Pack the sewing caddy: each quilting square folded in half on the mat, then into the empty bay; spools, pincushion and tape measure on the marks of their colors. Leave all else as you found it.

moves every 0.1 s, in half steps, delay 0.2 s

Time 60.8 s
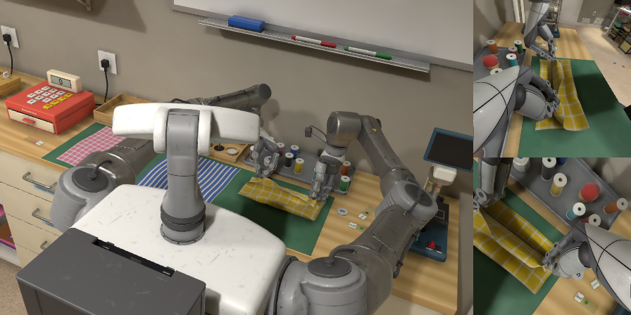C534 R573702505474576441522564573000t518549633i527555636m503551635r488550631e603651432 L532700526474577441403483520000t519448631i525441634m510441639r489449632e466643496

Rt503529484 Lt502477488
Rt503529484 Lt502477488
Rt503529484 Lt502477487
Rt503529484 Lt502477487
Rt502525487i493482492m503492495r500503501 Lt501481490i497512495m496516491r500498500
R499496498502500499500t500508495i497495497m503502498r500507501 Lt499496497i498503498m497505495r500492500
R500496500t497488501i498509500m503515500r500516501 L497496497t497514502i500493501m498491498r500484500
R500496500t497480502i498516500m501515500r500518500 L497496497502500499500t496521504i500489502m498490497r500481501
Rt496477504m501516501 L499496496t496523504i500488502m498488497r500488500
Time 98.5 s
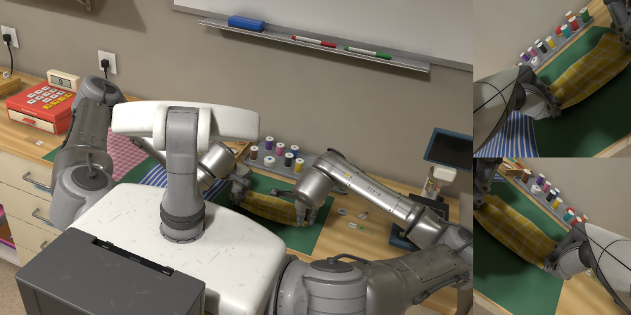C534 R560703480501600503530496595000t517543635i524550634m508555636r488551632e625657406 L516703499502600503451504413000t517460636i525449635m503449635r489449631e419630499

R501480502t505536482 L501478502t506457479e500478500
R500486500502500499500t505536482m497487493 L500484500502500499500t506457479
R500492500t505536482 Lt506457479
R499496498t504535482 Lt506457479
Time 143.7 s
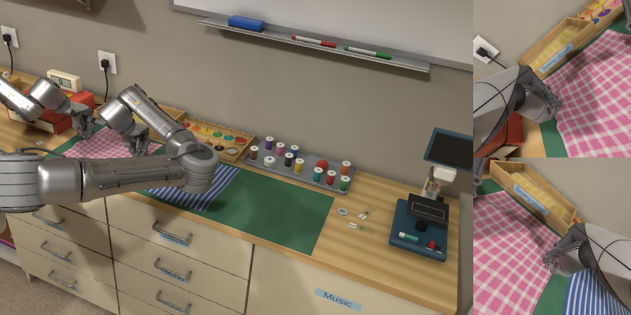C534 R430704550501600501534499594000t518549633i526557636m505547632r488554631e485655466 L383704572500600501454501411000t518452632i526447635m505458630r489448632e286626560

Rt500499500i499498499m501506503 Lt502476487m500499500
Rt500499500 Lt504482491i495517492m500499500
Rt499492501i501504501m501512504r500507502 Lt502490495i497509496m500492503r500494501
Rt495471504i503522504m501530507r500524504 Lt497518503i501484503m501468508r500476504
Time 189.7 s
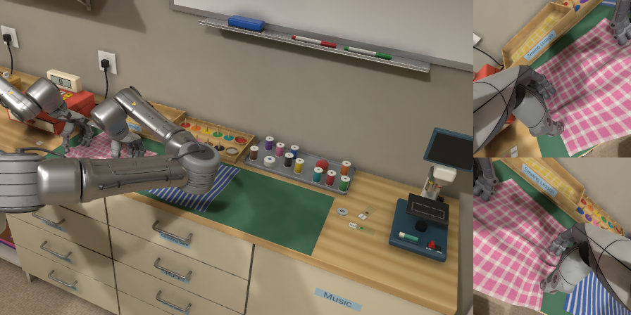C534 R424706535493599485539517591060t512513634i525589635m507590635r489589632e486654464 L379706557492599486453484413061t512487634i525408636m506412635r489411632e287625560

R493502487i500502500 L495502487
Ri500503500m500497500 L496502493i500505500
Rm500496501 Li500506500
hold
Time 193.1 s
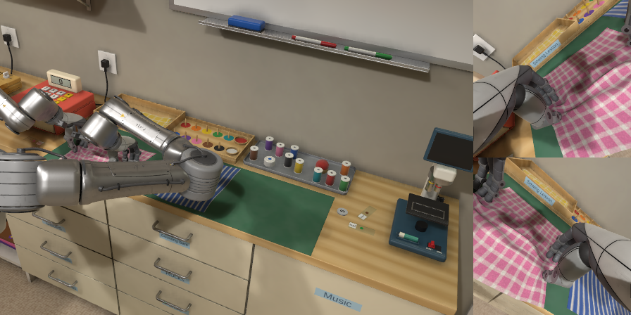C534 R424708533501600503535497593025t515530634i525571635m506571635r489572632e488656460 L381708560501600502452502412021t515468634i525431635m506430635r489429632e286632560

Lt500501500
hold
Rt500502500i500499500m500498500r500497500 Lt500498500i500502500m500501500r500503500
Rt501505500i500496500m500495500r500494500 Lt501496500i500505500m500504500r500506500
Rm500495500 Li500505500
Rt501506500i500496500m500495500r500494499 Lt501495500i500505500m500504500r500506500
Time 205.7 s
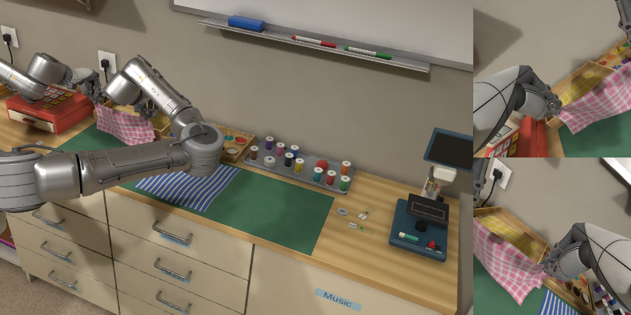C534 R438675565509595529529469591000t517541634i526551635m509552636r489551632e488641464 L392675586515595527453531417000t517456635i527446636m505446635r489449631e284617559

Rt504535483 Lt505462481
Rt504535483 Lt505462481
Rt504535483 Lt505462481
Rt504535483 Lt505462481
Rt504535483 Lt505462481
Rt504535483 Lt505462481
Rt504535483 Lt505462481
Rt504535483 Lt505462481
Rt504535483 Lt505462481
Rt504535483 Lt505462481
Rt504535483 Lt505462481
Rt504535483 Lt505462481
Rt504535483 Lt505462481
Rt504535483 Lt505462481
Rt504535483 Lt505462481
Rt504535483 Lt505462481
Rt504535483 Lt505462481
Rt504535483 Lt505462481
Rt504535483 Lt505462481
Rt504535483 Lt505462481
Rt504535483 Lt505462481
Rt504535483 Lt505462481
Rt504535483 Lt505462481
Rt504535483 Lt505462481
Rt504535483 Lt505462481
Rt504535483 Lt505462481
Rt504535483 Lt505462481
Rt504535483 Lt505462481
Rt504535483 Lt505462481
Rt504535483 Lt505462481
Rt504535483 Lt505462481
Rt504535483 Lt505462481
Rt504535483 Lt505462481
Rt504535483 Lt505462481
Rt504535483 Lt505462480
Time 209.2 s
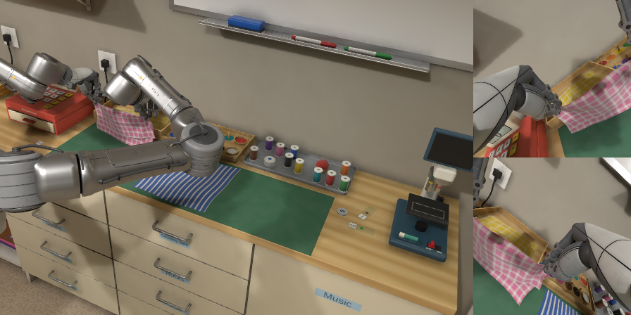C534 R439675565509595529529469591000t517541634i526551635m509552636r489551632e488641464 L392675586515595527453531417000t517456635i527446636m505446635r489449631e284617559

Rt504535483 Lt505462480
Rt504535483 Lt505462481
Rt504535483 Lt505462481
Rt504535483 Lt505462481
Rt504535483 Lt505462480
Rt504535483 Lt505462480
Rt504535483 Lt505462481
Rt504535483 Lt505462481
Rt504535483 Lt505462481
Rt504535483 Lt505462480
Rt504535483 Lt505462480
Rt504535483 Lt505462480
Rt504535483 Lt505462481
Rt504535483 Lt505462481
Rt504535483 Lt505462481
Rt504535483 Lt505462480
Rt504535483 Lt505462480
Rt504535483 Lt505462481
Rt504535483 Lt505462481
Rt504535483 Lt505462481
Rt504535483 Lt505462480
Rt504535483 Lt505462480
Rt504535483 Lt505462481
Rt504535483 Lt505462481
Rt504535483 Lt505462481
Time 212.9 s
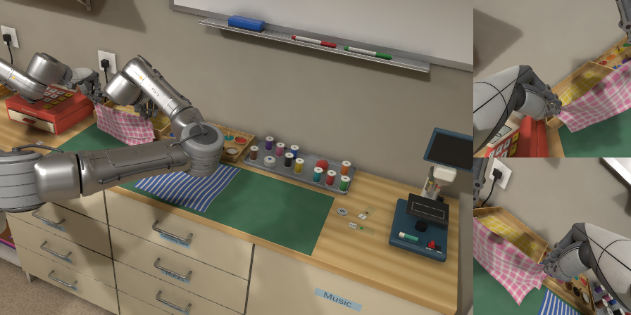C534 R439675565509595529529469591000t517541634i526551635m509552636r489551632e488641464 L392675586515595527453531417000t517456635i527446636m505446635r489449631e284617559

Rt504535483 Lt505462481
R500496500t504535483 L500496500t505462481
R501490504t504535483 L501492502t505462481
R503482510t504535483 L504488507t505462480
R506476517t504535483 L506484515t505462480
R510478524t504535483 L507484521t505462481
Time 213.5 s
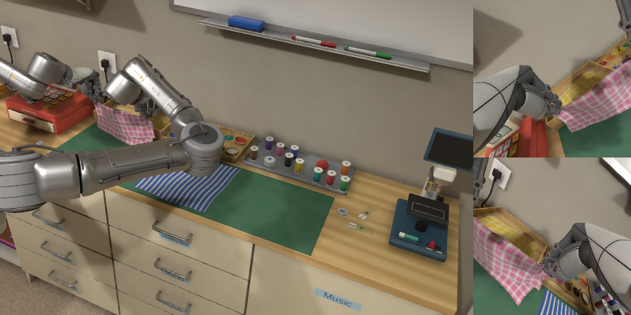C534 R439674566509595529529469591000t517541634i526551635m509552636r489551632e488640465 L392674586515595527453531417000t517456635i527446636m505446635r489449631e284617559

R514488531t504535483 L508490523t505462481
R512494532t504535483 L508498523t505462481
R508498523t504535483 L506502517t505462480
R505498513t504535483 L504500507t505462480
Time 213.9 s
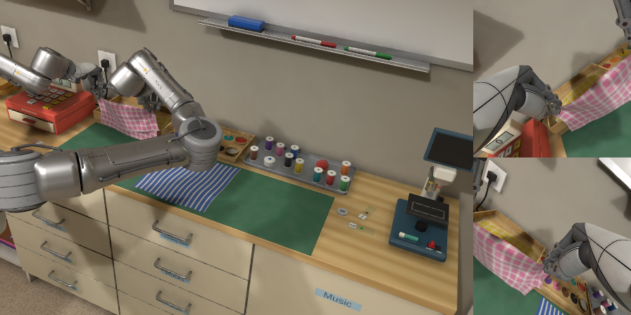C534 R442671572509595529529470591000t517541634i526551635m509552636r489551632e486638468 L394672591515595527453531417000t517456635i527446636m505446635r489449631e286616559

Rt504535483 L500498500t505462481
Rt504535483 Lt505462481
Rt504535483 Lt505462481
Rt504535483 Lt505462480
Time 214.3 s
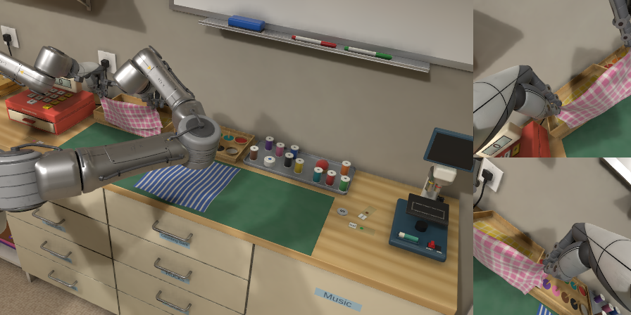C534 R443671575509595529529469591000t517541634i526551635m509552636r489551632e486638469 L395673593515595527453531417000t517456635i527446636m505446635r489449631e286617559

Rt504535483 Lt505462480
Rt504535483 L499498498t505462481
Rt504535483 Lt505462481
Rt504535483 Lt505462481
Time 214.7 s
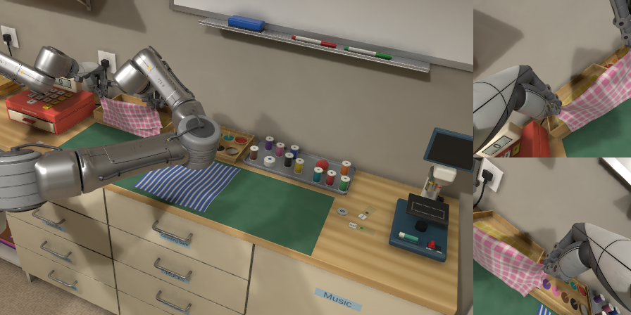C534 R443671575509595529529469591000t517541634i526551635m509552636r489551632e486639469 L395673593515595527453531417000t517456635i527446636m505446635r489449631e286617559

Rt504535483 Lt505462480
Rt504535483 Lt505462480
Rt504535483 Lt505462481
R499502498t504535483 L499502498t505462481
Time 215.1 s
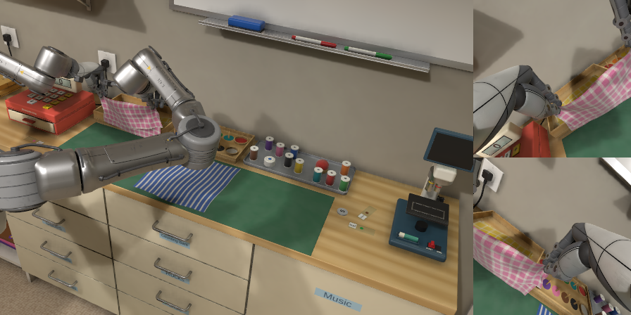C534 R443671575509595529529469591000t517541634i526551635m509552636r489551632e486639469 L395673593515595527453531417000t517456635i527446636m505446635r489449631e286617559

R499510498t504535483 L499510498t505462481e502502501
R497522497t504535483 L497522497t505462480
R497532495t504535483e499528498 L497532495t505462480
R495538487t504535483 L495538489t505462480
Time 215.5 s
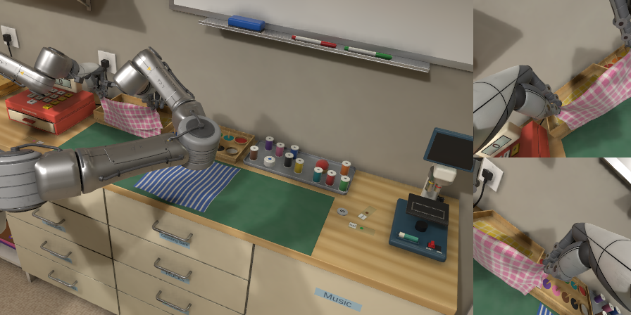C534 R443673575509595529529469591000t517541634i526551635m509552636r489551632e486640468 L395675593515595527453531417000t517456635i527446636m505446635r489449631e287618559

R490538478t504535483 L491536480t505462481
R486534469t504535483 L486534471t505462481
R482530463t504535483 L483528465t505462481
R482528461t504535483 L483528465t505462480
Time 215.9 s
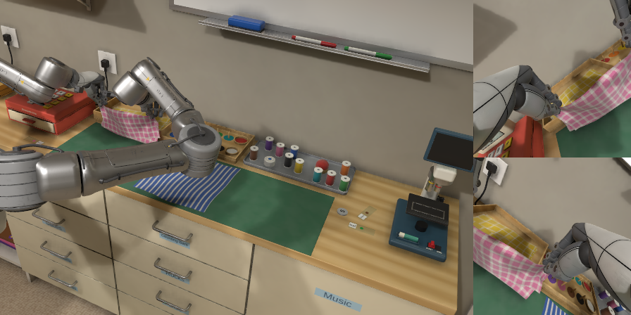C534 R441682571509595529529469591000t517541634i526551635m509552636r489551632e487645466 L393683589515595527453531417000t517456635i527446636m505446635r489449631e286623560

R484530463498500501500t504535483 L485528467498500501500t505462480
R485532465496500501500t504535483 L487530466496500501500t505462480e500512500
R485532467492500502500t504535483 L487530466493500504500t505462481e502506501
R485532467490500503500t504535483 L485528467491500506500t505462481
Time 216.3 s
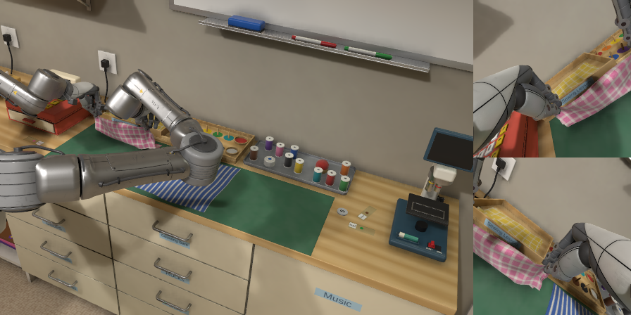C534 R438687564509595529529470591000t517541634i526551635m509552636r489551632e488649463 L390689583515595526453530417000t517456635i527446636m505446635r489449631e284627560

R483528465488500503500t504535483 L485526467491500506500t505462481
R484532463488500503500t504535483 L485530465489500507500t505462480
R485528465488500503500t504535483 L485526467489500505500t505462480
R484528463488500503500t504535483 L485526465489500505500t505462480
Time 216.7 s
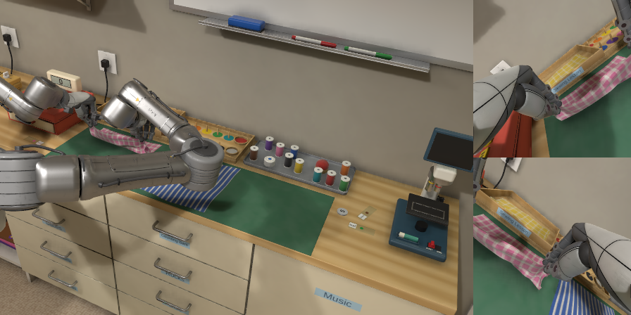C534 R435695557507597522529477593000t517542634i526551635m509552636r489551632e488650461 L387695576511597521452523415000t517456635i527446636m505446635r489449631e284629560

R482526463487500505500t504534483 L483524465489500507500t505462481e504504499
R483526465487500505500t504534483 L485522467489500507500t505462481e502498501
R485524467488500503500t504534483 L486522469489500507500t505462481
R486518471490500503500t504534483 L489518474491500504500t505462480
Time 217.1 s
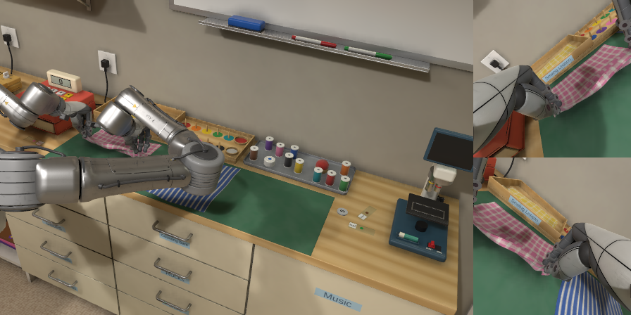C534 R431701549504599514530486594000t517542634i526552635m509552636r489551632e489653460 L384701568507599513451515414000t517456635i527446636m505446635r489449631e284630560

R488514476492500502500t504534483i493481490 L491514480493500504500t505462480
R492508486494500502500t504534483 L495508489495500503500t505462480
Rt504534483 Lt505462481
Rt504534483 Lt505463481
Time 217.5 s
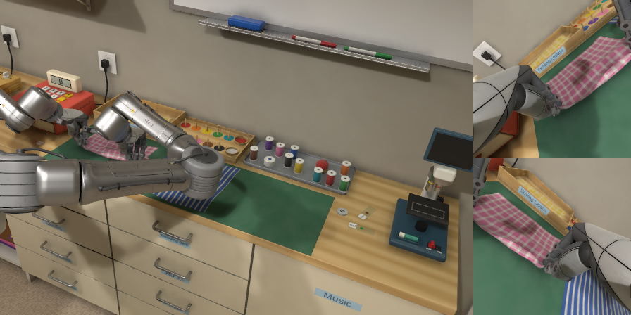C534 R429705543502600507530492595000t517542634i526552635m509552636r489551632e489654460 L382705563504600507451508413000t517456635i527446636m505446635r489449631e284631560

Rt504534483 L498500499t505463481
Rt504534483 Lt505463481
Rt504534483 Lt505463481
Rt504534483 Lt505463481
R500498500t504534483 Lt505463481
Rt504534483 Lt505463481
Rt504534483 Lt505463481
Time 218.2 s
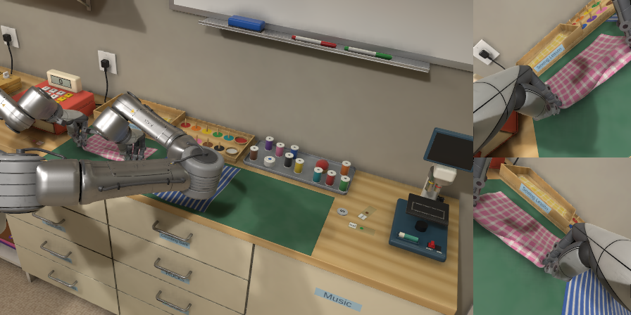C534 R429706543502600506530493595000t517542634i526552635m509552636r489551632e489654460 L382705563503600506451507413000t517456635i527445636m505446635r489449631e285631560

Rt504534483 Lt505463481
Rt504534483 Lt505463481
Rt504534483 Lt505463481
Rt504534483 Lt505463481
Rt504534483 Lt505463481
Rt504534483 Lt505463481
Rt504534483 Lt505463481
Rt504534483 Lt505463481
Rt504534483 Lt505463481
R498498499t504534483 Lt505463481
R497498497t504534483 L497500497t505463481
R496498493t504534483 L496498493t505463481
R495496487t504534483 L493498489t505463481
R493496481498500501500t504534483 L492496484498500501500t505463481
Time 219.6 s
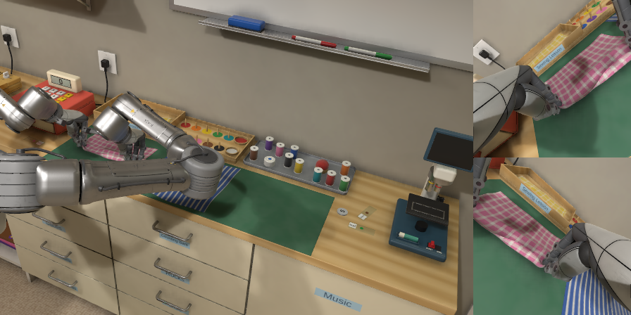C534 R429705542502600506530493595000t517542634i526552635m509552636r489551632e489654460 L382705562503600506451507413000t517456635i527445636m505446635r489449631e284631560

R491496480t504534483 L491496480t505463481
R491498480498500501500t504534483 L491498480499500502500t505463481
R491498480496500501500t504534483 L491500480499500502500t505463481
R491500480t504534483 L491500482496500501500t505463481
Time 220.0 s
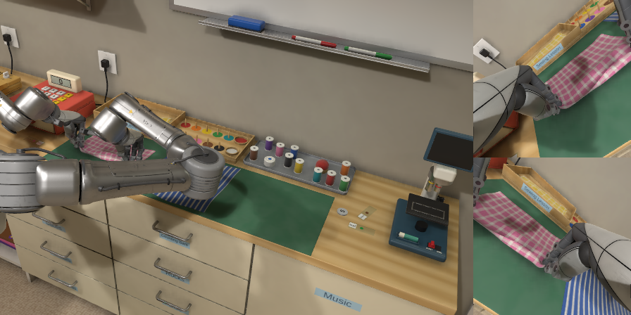C534 R427705538501600505530494595000t517542634i526552635m509552636r489551632e489654459 L380705559503600505451505413000t517456635i527445636m505446635r489449631e284631560

R491500482498500501500t504534483 L492500484t505463481e498494501
R493500487t504534483 L495500487t505463481
R496500493498500501500t504534483e498510501 L497500490t505463481
Rt504534483 Lt505463481
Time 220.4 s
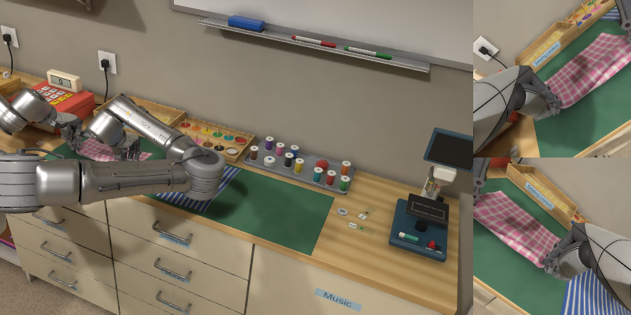C534 R425705535501600504530496595000t517542634i526552635m509552636r489551632e489653458 L378705555502600503451504413000t517456635i527445636m505446635r489449631e283630560

Rt504534483 Lt505463481
Rt504534483 Lt505463481
Rt504534483 Lt505463481
Rt504534483 Lt505463481
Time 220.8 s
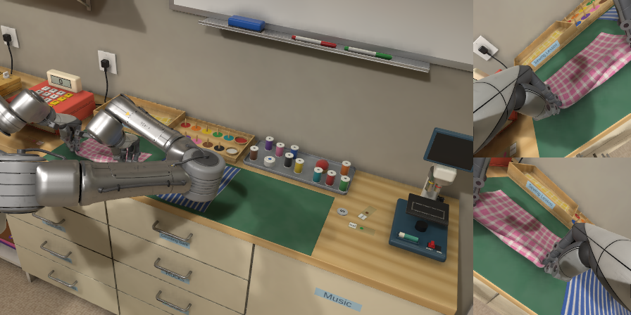C534 R425706535501600503530497595000t517542634i526552635m509552636r489551632e489654458 L378706555502600503451504413000t517456635i527445636m505446635r489449631e283631560

Rt504534483 Lt505463481
Rt504534483 Lt505463481
Rt504534483 Lt505463481
Rt504534483 Lt505463481
Rt504534483 Lt505463481
Rt504534483 Lt505463481
Rt504534483 Lt505463481
Rt504534483 Lt505463481
Rt504534483 Lt505463481
Rt504534483 Lt505463481
Rt504534483 Lt505463481
Rt504534483 Lt505463481
Rt504534483 Lt505463481
Rt504534483 Lt505463481
Rt504534483 Lt505463481
Rt504534483 Lt505463481
Rt504534483 Lt505463481
Rt504534483 Lt505463481
Rt504534483 Lt505463481
Rt504534483 Lt505463481
Rt504534483 Lt505463481
Rt504534483 Lt505463481
Rt504534483 Lt505463481
Rt504534483 Lt505463481
Rt504534483 Lt505463481
Rt504534483 Lt505463481
Rt504534483 Lt505463481
Rt504534483 Lt505463481
Rt504534483 Lt505463481
Rt504534483 Lt505463481
Rt504534483 Lt505463481
Rt504534483 Lt505463481
Rt504534483 Lt505463481
Rt504534483 Lt505463481
Rt504534483 Lt505463481
Rt504534483 Lt505463481
Rt504534483 Lt505463481
Rt504534483 Lt505463481
Rt504534483 Lt505463481
Rt504534483 Lt505463481
Rt504534483 Lt505463481
Rt504534483 Lt505463481
Rt504534483 Lt505463481
Rt504534483 Lt505463481
Rt504534483 Lt505463481
Rt504534483 Lt505463481
Rt504534483 Lt505463481
Rt504534483 Lt505463481
Rt504534483 Lt505463481
R499492498t504534483 L500492500t505463481
R500480500t504534483 L501480502t505463481
R499464504t504534483 L501464504t505463481
R500448508t504534483 L503448503t505462481
R502438506t504534483 L502438501t505462481e500452494
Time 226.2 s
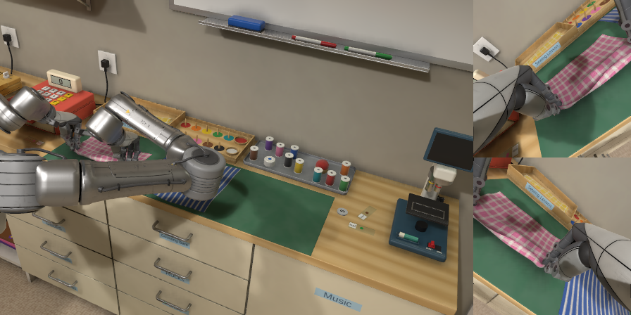C534 R425702535501600503530497595000t517542634i526552635m509552636r489551632e489652459 L379702556502600503451504413000t517456635i527445636m505446635r489449631e283628560

R501430502t504534483 L500432500t505463481e496444493
R499426496t504534483 L497428497t505463480
R496426493t504534483 L496428493t505463480m500511494
R494430491t504534483 L496434491t505463480
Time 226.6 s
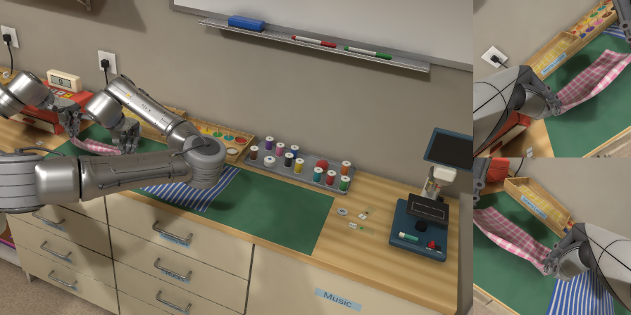C534 R426688536501600503530497595000t517542634i526552635m509552636r489551632e490644461 L379688556502600503451504413000t517456635i527445636m505446635r489449631e282617558

R496432493t504534483 L496438491t505463481
R496444493t504534483 L497448495t505463481
R498458494t504534483 L498460494t505462481
R499474496t504534483 L498476494t505462481
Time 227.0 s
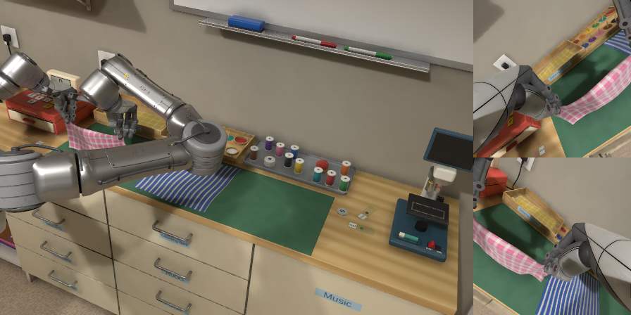C534 R425674534501600503530497595000t517542634i526552635m509552636r489551632e490636462 L378675555502600503451504413000t517456635i527446636m505446635r489449631e280608556

R498488499t504534483 Lt505462481e501486496
Rt504534483 Lt505463481
Rt504534483 Lt505463480
R499498498t504534483 Lt505463481
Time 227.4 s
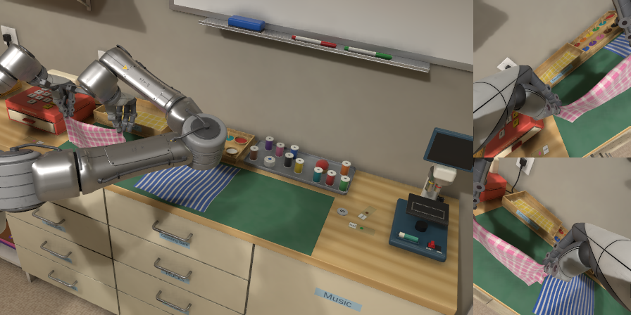C534 R425671534501600503530497595000t517542634i526552635m509552636r489551632e490634462 L378672554502600503451504413000t517456635i527445636m505446635r489449631e279605555

Rt504534483 Lt505463481
Rt504534483 Lt505463481
Rt504534483 Lt505463481
Rt504534483 Lt505463481
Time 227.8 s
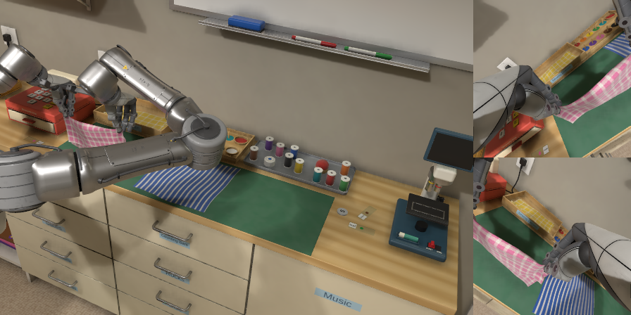C534 R425671534501600503530497595000t517542634i526552635m509552636r489551632e490634462 L378672554502600503451504413000t517456635i527445636m505446635r489449631e279605555

Rt504534483 Lt505463481
Rt504534483 Lt505463481
Rt504534483 Lt505463481
Rt504534483 Lt505463481
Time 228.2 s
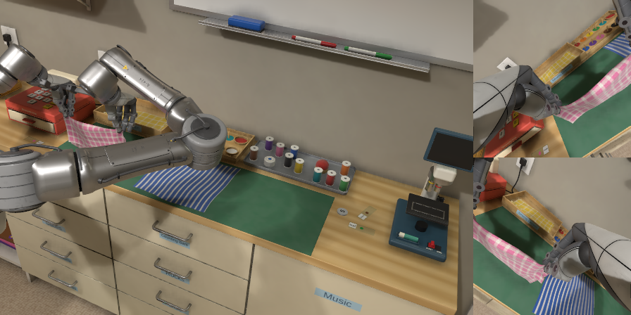C534 R425671534501600503530497595000t517542634i526552635m509552636r489551632e490634462 L378672554502600503451504413000t517456635i527445636m505446635r489449631e279605555

Rt504534483 Lt505463481
Rt504534483 Lt505463481
Rt504534483 Lt505463481
Rt504534483 Lt505463481
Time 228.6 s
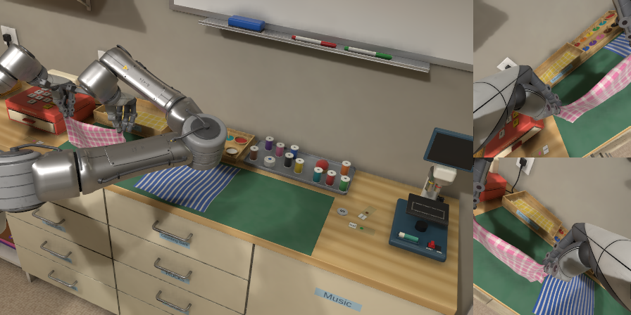C534 R425671534501600503530497595000t517542634i526552635m509552636r489551632e490634462 L378672554502600503451504413000t517456635i527445636m505446635r489449631e279605555

Rt504534483 Lt505463481
Rt504534483 Lt505463481
Rt504534483 Lt505463481
Rt504534483 Lt505463481
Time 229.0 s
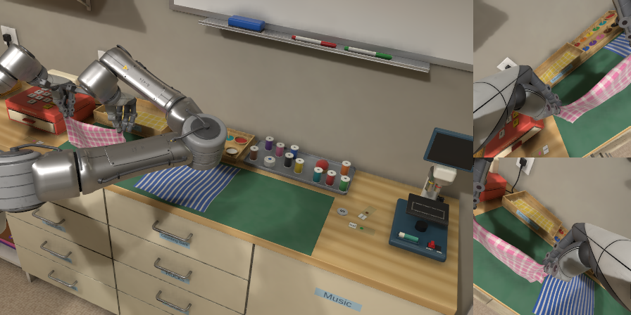C534 R425671534501600503530497595000t517542634i526552635m509552636r489551632e490634462 L378672554502600503451504413000t517456635i527445636m505446635r489449631e279605555

Rt504534483 Lt505463481
Rt504534483 Lt505463481
Rt504534483 Lt505463481
Rt504534483 Lt505463481
Rt504534483 Lt505463481
Rt504534483 Lt505463481
Rt504534483 Lt505463481
Rt504534483 Lt505463481
Rt504534483 Lt505463481
Rt504534483 Lt505463481
Rt504534483 Lt505463481
Rt504534483 Lt505463481
Rt504534483 Lt505463481
Rt504534483 Lt505463481
Rt504534483 Lt505463481
Rt504534483 Lt505463481
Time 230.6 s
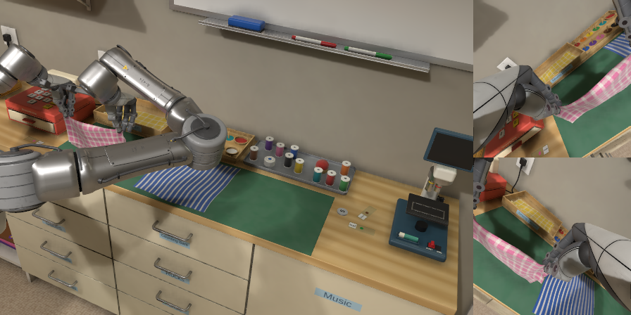C534 R425671534501600503530497595000t517542634i526552635m509552636r489551632e490634462 L378672554502600503451504413000t517456635i527445636m505446635r489449631e279605555

Rt504534483 Lt505463481
Rt504534483 Lt505463481
Rt504534483 Lt505463481
Rt504534483 Lt505463481
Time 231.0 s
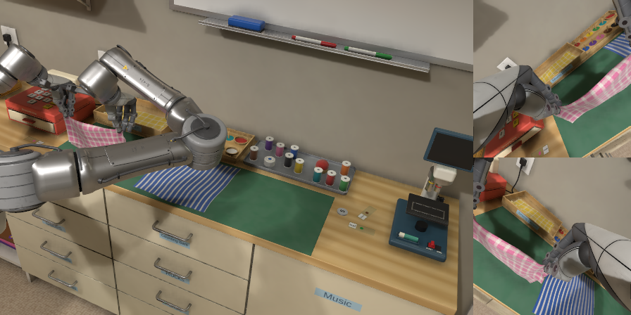C534 R425671534501600503530497595000t517542634i526552635m509552636r489551632e490634462 L378672554502600503451504413000t517456635i527445636m505446635r489449631e279605555

Rt504534483 Lt505463481
Rt504534483 Lt505463481
Rt504534483 Lt505463481
Rt504534483 Lt505463481
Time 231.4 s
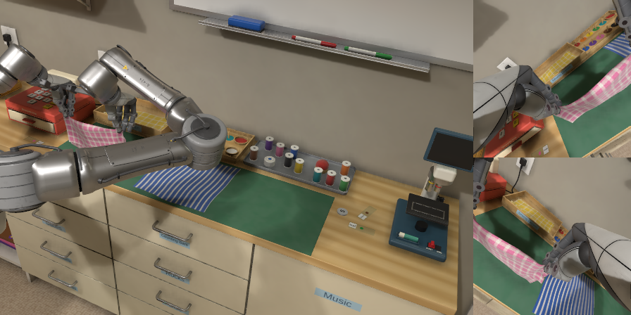C534 R425671534501600503530497595000t517542634i526552635m509552636r489551632e490634462 L378672554502600503451504413000t517456635i527445636m505446635r489449631e279605555

Rt504534483 Lt505463481
Rt504534483 Lt505463481
Rt504534483 Lt505463481
Rt504534483 Lt505463481
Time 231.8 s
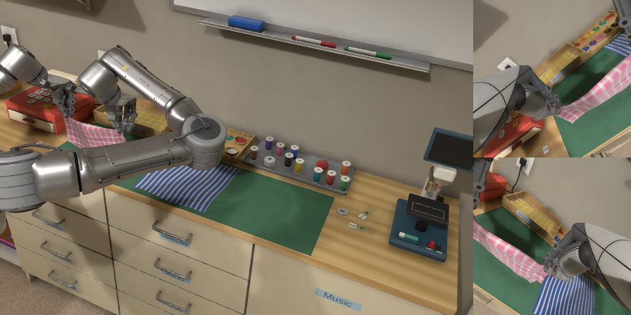C534 R425671534501600503530497595000t517542634i526552635m509552636r489551632e490634462 L378672554502600503451504413000t517456635i527445636m505446635r489449631e279605555

Rt504534483 Lt505463481
Rt504534483 Lt505463481
Rt504534483 Lt505463481
Rt504534483 Lt505463481
Rt504534483 Lt505463481
Rt504534483 Lt505463481
Rt504534483 Lt505463481
Rt504534483 Lt505463481
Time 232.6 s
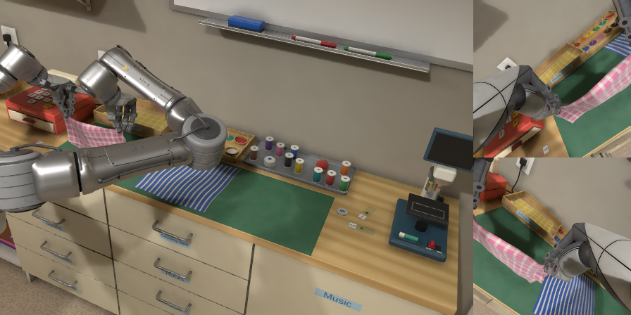C534 R425671534501600503530497595000t517542634i526552635m509552636r489551632e490634462 L378672554502600503451504413000t517456635i527445636m505446635r489449631e279605555

Rt504534483 Lt505463481
Rt504534483 Lt505463481
Rt504534483 Lt505463481
Rt504534483 Lt505463481
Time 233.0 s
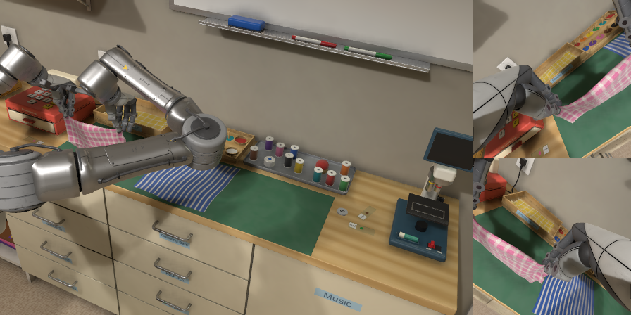C534 R425671534501600503530497595000t517542634i526552635m509552636r489551632e490634462 L378672554502600503451504413000t517456635i527445636m505446635r489449631e279605555

Rt504534483 Lt505463481
Rt504534483 Lt505463481
Rt504534483 Lt505463481
Rt504534483 Lt505463481
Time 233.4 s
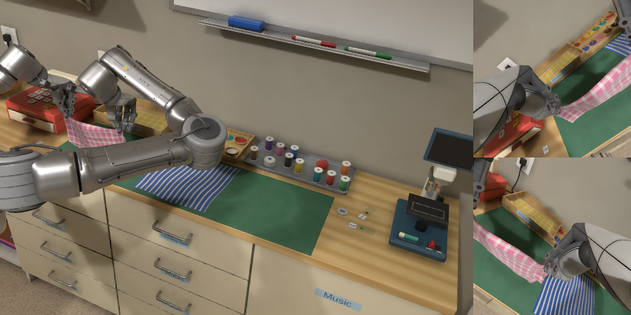C534 R425671534501600503530497595000t517542634i526552635m509552636r489551632e490634462 L378672554502600503451504413000t517456635i527445636m505446635r489449631e279605555

Rt504534483 Lt505463481
Rt504534483 Lt505463481
Rt504534483 Lt505463481
Rt504534483 Lt505463481
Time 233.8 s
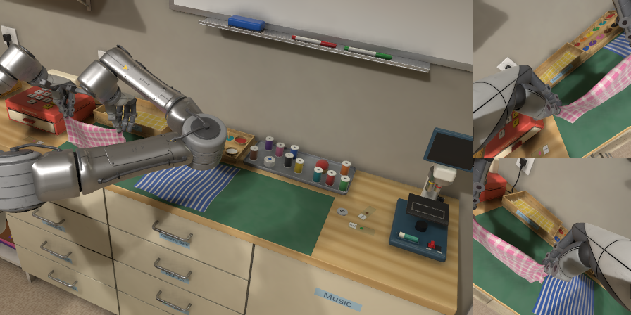C534 R425671534501600503530497595000t517542634i526552635m509552636r489551632e490634462 L378672554502600503451504413000t517456635i527445636m505446635r489449631e279605555

Rt504534483 Lt505463481
Rt504534483 Lt505463481
Rt504534483 Lt505463481
Rt504534483 Lt505463481
Rt504534483 Lt505463481
Rt504534483 Lt505463481
Rt504534483 Lt505463481
Rt504534483 Lt505463481
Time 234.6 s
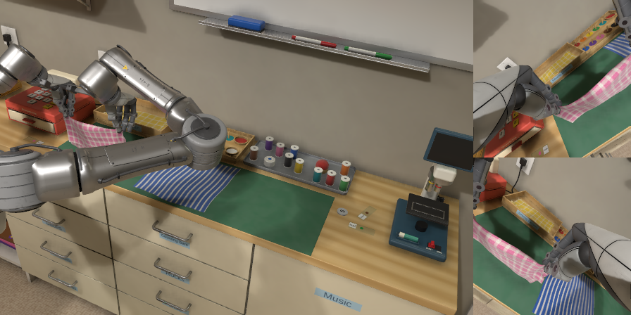C534 R425671534501600503530497595000t517542634i526552635m509552636r489551632e490634462 L378672554502600503451504413000t517456635i527445636m505446635r489449631e279605555

Rt504534483 Lt505463481
Rt504534483 Lt505463481
Rt504534483 Lt505463481
Rt504534483 Lt505463481
Rt504534483 L498500501t505463481
R499504498t504534483 L500508500t505463481
R501514502t504534483 L501520502498500501500t505463481
R502526506498500501500t504534483 L502532508t505463481
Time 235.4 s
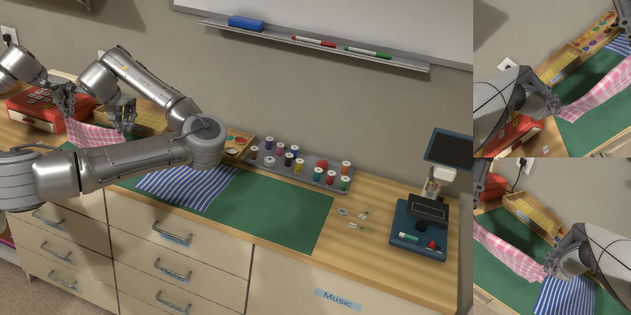C534 R425671534501600503530497595000t517542634i526552635m509552636r489551632e490634462 L378672554502600503451504413000t517456635i527445636m505446635r489449631e280606555

R503534512496500501500t504534483 L506540517497500503500t505463481
R510540522494500502500t504534483 L511540526495500503500t505463481
R515540533492500502500t504534483 L514536531495500503500t505463481
R516538539494500502500t504534483 L515534533495500503500t505463481
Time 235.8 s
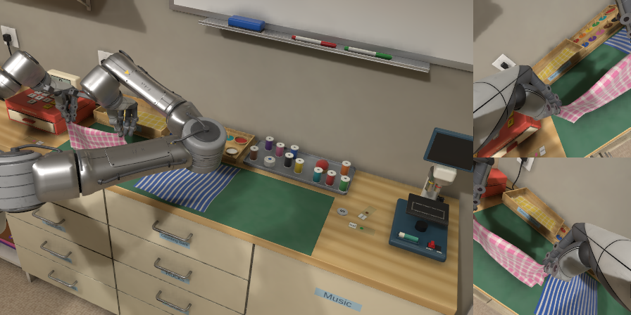C534 R426678537500600500530500595000t517542634i526552635m509552636r489551632e489638463 L380681558500600500451500413000t517456635i527445636m505446635r489449631e282611557

R516538539496500501500t504534483 L515532535t505463481
R516536537t504534483 L513532536498500501500t505463481
R515538535498500501500t504534483 L513534536498500501500t505463481e516522506
R516538537t504534483 L515536535t505463481e516520506
